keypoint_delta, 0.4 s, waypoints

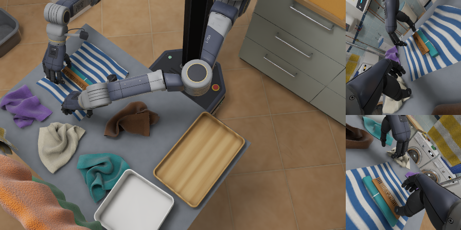R -424 1028 591, -4 100 -1, -29 -2 -96, 59, tips 15 9 125, 21 83 125, 4 83 125, -13 83 122, -27 84 110. L -338 1022 427, -12 98 -18, 86 1 -51, 45, tips 15 -17 124, 21 -77 125, 4 -77 125, -12 -77 122, -28 -79 110. Base. Camera 1099, 0 93 37, 100 0 0

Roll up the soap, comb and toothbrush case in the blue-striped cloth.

R463497499467499492520501506t500505500i500496500m501497500r500495500l500496500 L493502506495501496491499506t500500500i500500500m500500500r500500500l500499500 B500500500
